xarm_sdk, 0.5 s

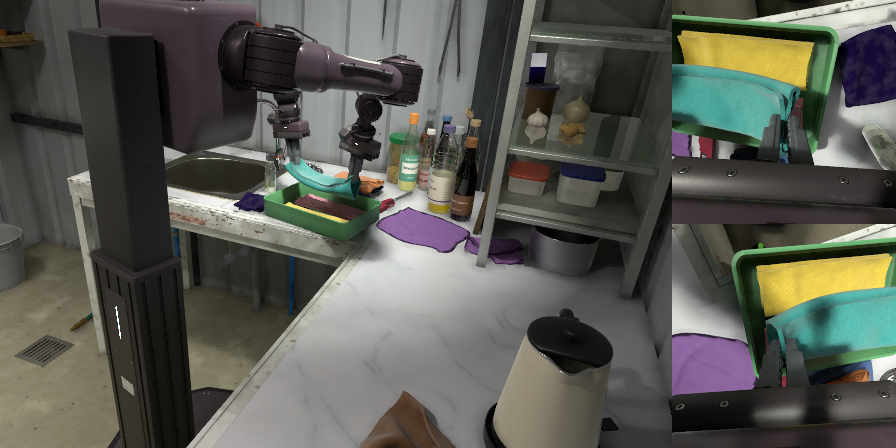R 558 -74 169, -1 17 -99, -6 98 17, 4. L 543 143 169, 1 -18 -98, -7 98 -18, 7. Camera -625 -905 676, 73 54 -42, 62 -79 5
right.set_servo_cartesian([558.0, -73.6, 169.2, 170.3, 0.0, -176.3])
right.set_gripper_position(33)
left.set_servo_cartesian([543.0, 142.8, 168.7, -169.7, 0.0, -176.2])
left.set_gripper_position(55)

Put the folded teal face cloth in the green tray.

right.set_servo_cartesian([586.5, -73.1, 149.4, 170.7, 1.2, -176.5])
right.set_gripper_position(0)
left.set_servo_cartesian([572.1, 144.0, 149.7, -170.6, 1.2, -176.3])
